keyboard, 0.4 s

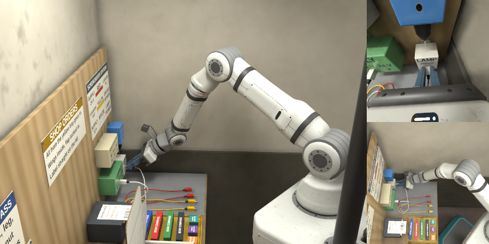R -216 787 1358, -80 59 5, 6 0 100, 11. Camera 856, -1 41 91, 100 1 0

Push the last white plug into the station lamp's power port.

> a8 x11
